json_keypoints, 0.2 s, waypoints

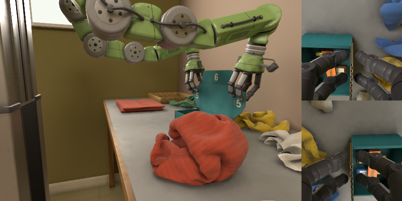R 655 -147 158, -3 25 -97, -100 -9 0, 9, tips 19 -12 146, 18 13 146, -18 12 146, -18 -13 146. L 633 107 157, 2 -26 -97, 100 9 -1, 8, tips 18 12 147, 18 -12 147, -18 -13 147, -18 12 147. Base. Camera 148 -660 241, 30 94 -16, 95 -30 0
{"right": {"points": [658.1, -177.9, 273.8, 669.4, -146.2, 157.7, 640.6, -148.7, 157.8], "thumb": [18.5, -11.6, 146.4], "index": [18.4, 13.2, 146.3], "middle": [-18.4, 12.4, 146.4], "ring": [-18.4, -13.4, 146.2]}, "left": {"points": [630.4, 138.0, 272.7, 646.5, 108.7, 156.7, 619.0, 106.1, 156.8], "thumb": [18.3, 11.6, 146.6], "index": [18.4, -12.0, 146.7], "middle": [-18.4, -13.2, 146.6], "ring": [-18.4, 11.8, 146.7]}, "base": [0.0, 0.0, 0.000]}

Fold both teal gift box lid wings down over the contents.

{"right": {"points": [658.1, -178.2, 273.8, 665.5, -146.8, 157.7, 644.7, -148.6, 157.8], "thumb": [18.5, -7.1, 146.4], "index": [18.4, 8.7, 146.2], "middle": [-18.4, 7.8, 146.4], "ring": [-18.4, -9.3, 146.2]}, "left": {"points": [630.5, 138.4, 272.7, 642.8, 108.6, 156.7, 622.8, 106.7, 156.8], "thumb": [18.3, 6.5, 146.6], "index": [18.4, -6.3, 146.7], "middle": [-18.4, -8.1, 146.6], "ring": [-18.4, 6.1, 146.7]}, "base": [-0.2, 0.0, 0.000]}
